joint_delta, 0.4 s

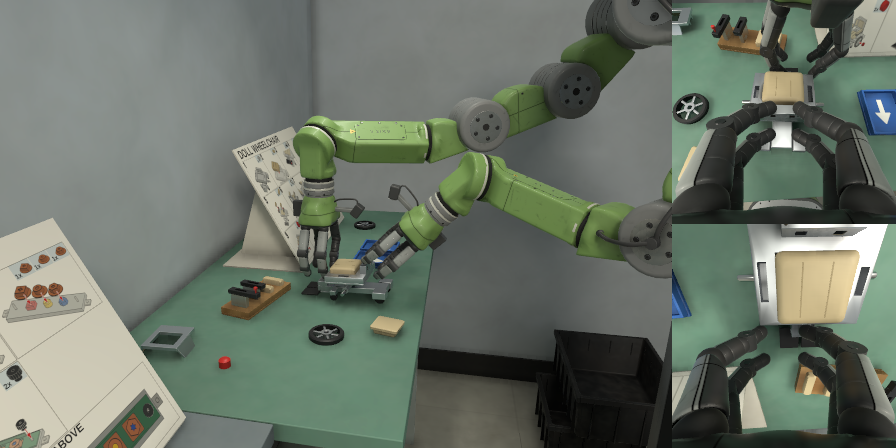R joints -24 40 16 35 144 112 75, 604 39 846, 0 1 -100, -5 100 1, 34, tips 18 -26 147, 18 25 148, -18 25 146, -18 -25 146. L joints -34 -39 51 89 -7 -76 151, 484 56 875, 72 3 -70, 5 -100 0, 17, tips 19 17 146, 18 -16 146, -18 -17 147, -18 17 147. Torso joints 728. Base. Camera 233 976 1245, 32 -90 -29, -94 -34 -1

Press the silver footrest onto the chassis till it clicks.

R500471556529452560477507t500500500i500505501m500500500r500500500 L494484512516511478506512t499505501i500493502m500498500r500502500 B500500500
